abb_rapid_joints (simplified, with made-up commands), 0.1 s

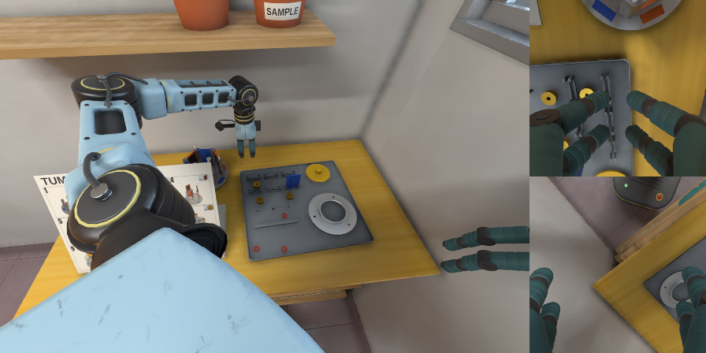R joints -46 147 65 111 -56 80 139, 402 -98 1161, 0 0 -100, -29 96 0, 112, tips 19 -66 131, 19 66 131, -19 66 131, -19 -66 131. L joints 99 87 -113 93 -91 76 60, 408 513 960, 0 1 -100, 59 81 1, 14, tips 19 15 131, 19 -15 131, -19 -16 131, -19 15 131. Torso joints 772. Base. Head 49 50. Camera 103 61 1468, 42 49 -77, 76 -65 0
T_ROB_R: MoveAbsJ [-46.5,146.6,64.6,110.6,-56.2,80.1,138.8], v10, fine, tool0;
T_ROB_R: g_MoveTo 111.7;
T_ROB_R: Set_thumb [18.6,-65.9,131.1];
T_ROB_R: Set_index [18.6,65.7,131.2];
T_ROB_R: Set_middle [-18.6,65.7,131.2];
T_ROB_R: Set_ring [-18.6,-65.7,131.2];
T_ROB_L: MoveAbsJ [99.3,87.4,-113.2,92.9,-90.9,76.1,59.6], v10, fine, tool0;
T_ROB_L: g_MoveTo 14.3;
T_ROB_L: Set_thumb [18.7,15.5,130.7];
T_ROB_L: Set_index [18.6,-15.0,130.8];
T_ROB_L: Set_middle [-18.6,-15.5,131.2];
T_ROB_L: Set_ring [-18.6,15.4,131.1];
Set_torso [772.3];
Set_base [0.0,0.0,0.0];
Set_head [49.4,49.9];

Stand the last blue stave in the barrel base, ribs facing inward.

T_ROB_R: MoveAbsJ [-46.4,146.6,64.5,110.6,-56.1,80.1,138.8], v10, fine, tool0;
T_ROB_L: MoveAbsJ [103.2,76.5,-119.7,94.9,-88.6,72.6,73.5], v500, fine, tool0;
T_ROB_L: g_MoveTo 14.7;
T_ROB_L: Set_thumb [18.7,15.5,130.6];
T_ROB_L: Set_index [18.6,-15.1,130.8];
T_ROB_L: Set_middle [-18.6,-15.7,131.1];
T_ROB_L: Set_ring [-18.6,15.1,131.0];
Set_head [49.3,49.9];
